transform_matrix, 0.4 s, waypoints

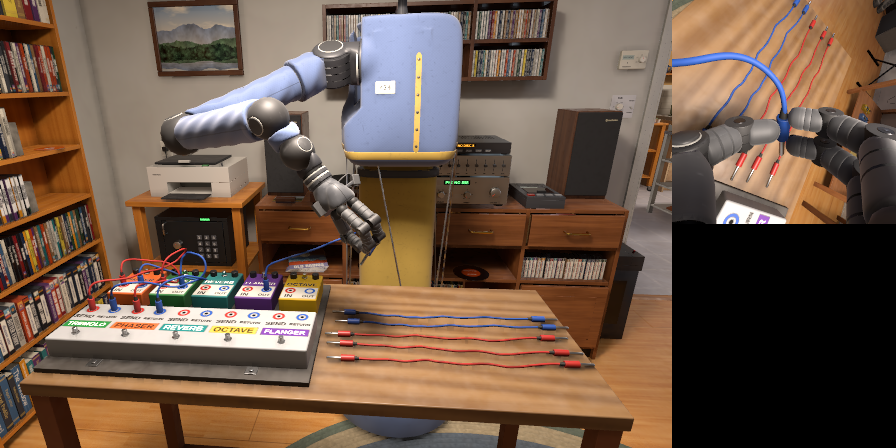R 721 -74 196, 16 62 -77, 76 42 50, 6, tips 0 -16 159, 15 13 159, -15 13 160. Base. Camera 1542 -36 537, -94 -13 -33, -13 99 -1
matrix: -0.634 0.758 0.155 0.721 0.658 0.423 0.623 -0.074 0.406 0.497 -0.767 0.196; gripper: 0.006; thumb: 0.000 -0.016 0.159; index: 0.015 0.013 0.159; middle: -0.015 0.013 0.160
base: 0.000 0.000 0.000

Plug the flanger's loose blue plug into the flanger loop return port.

matrix: -0.170 0.968 0.184 0.761 0.719 -0.006 0.695 -0.123 0.673 0.250 -0.696 0.198; gripper: 0.000; thumb: 0.000 0.000 0.150; index: 0.015 0.004 0.154; middle: -0.015 -0.002 0.152
